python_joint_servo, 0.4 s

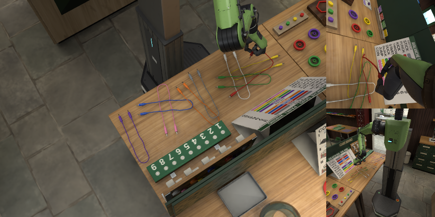R joints -60 56 129 -81 91, 113 -419 996, -39 -11 -92, 59 -79 -16, 1, tips 19 35 106, 19 58 108, 6 46 62, -10 44 55. Torso joints 939. Base. Camera -613 -943 2512, 16 33 -93, 83 -56 -6
arm.servo_j([-1.044, 0.983, 2.246, -1.416, 1.586])
arm.gripper.move(0.001)
arm.move_thumb(0.019, 0.035, 0.106)
arm.move_index(0.019, 0.058, 0.108)
arm.move_middle(0.006, 0.046, 0.062)
arm.move_ring(-0.010, 0.044, 0.055)
torso.move(0.939)
base.move(0.000, 0.000, 0.000)

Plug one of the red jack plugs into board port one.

arm.servo_j([-1.050, 0.995, 2.253, -1.419, 1.598])
arm.gripper.move(0.000)
arm.move_thumb(0.019, 0.044, 0.101)
arm.move_index(0.020, 0.050, 0.103)
arm.move_middle(0.006, 0.046, 0.063)
torso.move(0.930)
